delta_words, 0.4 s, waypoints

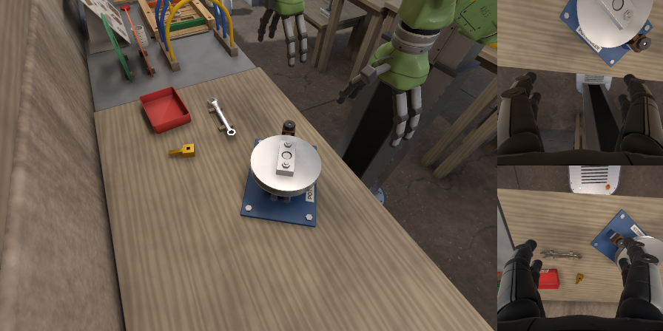R 86 345 653, 0 100 0, 49 0 -87, 126, tips 18 -74 147, 18 74 147, -18 74 147, -18 -74 147. L 257 354 392, 0 100 0, -49 0 87, 126, tips 18 74 147, 18 -74 147, -18 -74 147, -18 74 147. Base. Camera 1416, 0 80 60, 100 0 0

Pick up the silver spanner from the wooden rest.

R left 1 near 2 L left 1 near 2 B590550494
